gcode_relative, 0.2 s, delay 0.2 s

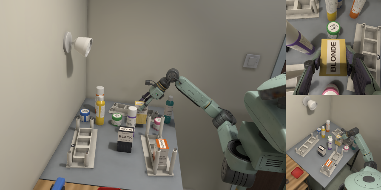R 629 -466 137, 59 3 -81, 5 -100 0, 49. Base. Camera 657 790 800, -2 -90 -43, -99 -3 11

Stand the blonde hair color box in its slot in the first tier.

G91 G1 X-3.2 Y4.5 Z44.8 A-0.1 B0.0 C-8.3 S47.3
